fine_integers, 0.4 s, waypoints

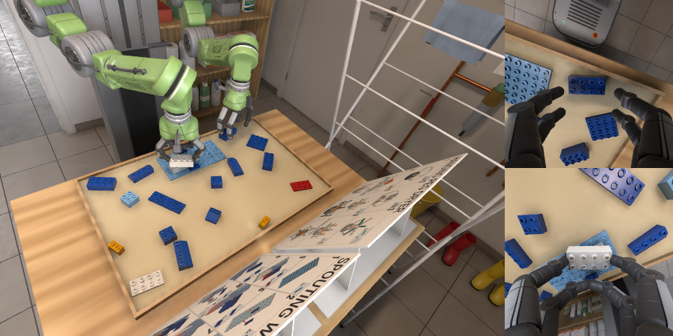R 426 -55 918, -16 10 -98, -49 -87 -1, 56, tips 19 -35 146, 18 37 147, -18 6 139, -18 -5 139. L 376 164 894, 0 0 -100, -33 94 0, 74, tips 18 45 146, 18 -45 147, -18 -45 147, -18 45 146. Base. Camera 933 -294 1448, -48 51 -71, 61 78 15
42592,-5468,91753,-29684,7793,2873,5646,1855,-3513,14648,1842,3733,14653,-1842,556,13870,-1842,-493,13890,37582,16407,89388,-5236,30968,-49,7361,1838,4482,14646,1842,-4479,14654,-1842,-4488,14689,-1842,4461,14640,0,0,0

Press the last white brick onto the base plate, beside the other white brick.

37011,-5779,91118,-31215,519,3164,4194,1851,193,13272,1842,-1477,12364,-1842,-974,13033,-1842,1039,13046,37571,16410,89403,-5266,30960,-32,7375,1837,4500,14646,1842,-4466,14644,-1842,-4524,14690,-1842,4494,14641,12,-1,0
